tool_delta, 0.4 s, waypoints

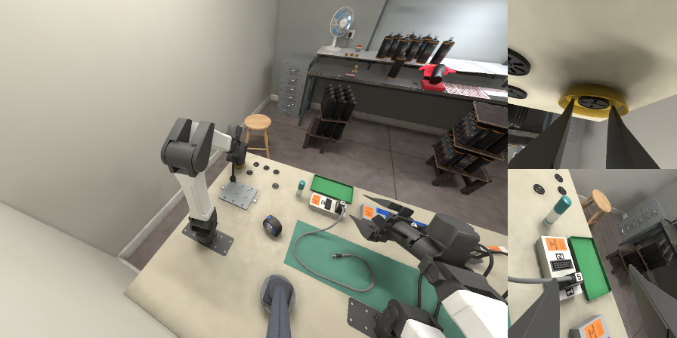R 330 469 269, -24 40 88, 40 -79 47, 75. L -79 627 622, 14 78 61, -97 -1 24, 38. Camera 1445, 0 74 68, 100 0 0

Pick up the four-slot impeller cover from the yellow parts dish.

R500500499500500500500 L499500501500500500491
